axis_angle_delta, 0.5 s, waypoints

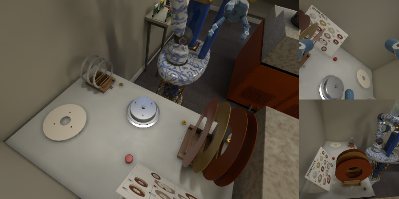R 258 194 545, 96 -3 -27, 2 -98 19, 125, tips 0 -70 147, 61 35 147, -61 35 147. Base. Camera 879 159 810, -53 -20 -82, -47 88 8

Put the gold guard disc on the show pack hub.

position: 7.6 7.8 -3.6; rotation: -0.43 -0.57 0.70 15.9; gripper: 9.1; thumb: 0.0 1.3 0.0; index: -1.8 -1.1 0.0; middle: 1.8 -1.1 0.0
